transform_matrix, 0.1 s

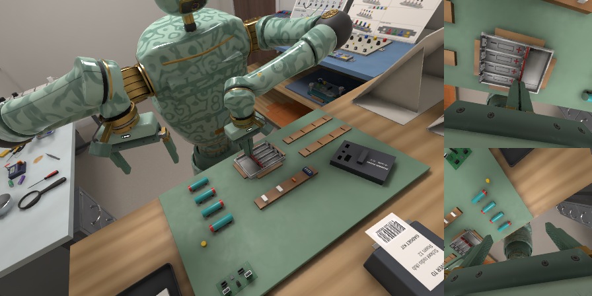R 411 -284 199, -1 0 -100, -38 -93 0, 110. L 395 -14 44, 0 0 -100, -1 -100 0, 2. Base. Camera 822 -239 533, -69 23 -68, 48 86 -20
right matrix: 0.925 -0.379 -0.012 0.411 -0.379 -0.925 0.001 -0.284 -0.012 0.004 -1.000 0.199; gripper: 0.110
left matrix: 1.000 -0.007 0.002 0.395 -0.007 -1.000 -0.003 -0.014 0.002 0.003 -1.000 0.044; gripper: 0.002
base: 0.000 0.000 0.000

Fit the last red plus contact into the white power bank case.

right matrix: 0.925 -0.379 -0.012 0.411 -0.380 -0.925 0.000 -0.284 -0.012 0.004 -1.000 0.199
left matrix: 1.000 -0.007 0.004 0.395 -0.007 -1.000 -0.003 -0.014 0.004 0.003 -1.000 0.044; gripper: 0.014
